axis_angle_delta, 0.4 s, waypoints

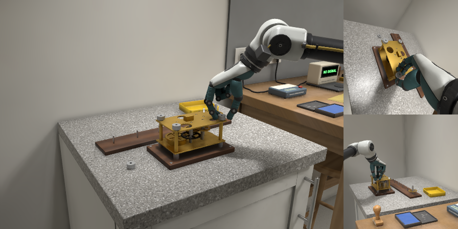R 436 -408 975, 0 0 -100, 98 18 0, 18, tips 14 31 124, 25 65 125, 5 62 124, -10 42 56, -22 42 51. Base. Camera 198 306 1227, 45 -83 -32, -88 -48 0

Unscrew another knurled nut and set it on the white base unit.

position: -0.1 0.1 0.0; rotation: -0.01 -0.01 -1.00 49.3; gripper: 1.9; thumb: 0.1 -0.1 0.0; index: 0.0 0.0 0.0; middle: 0.0 0.1 0.1; ring: 0.0 -0.1 0.2; little: 0.0 -0.1 0.1
base: 0.0 0.0 0.0
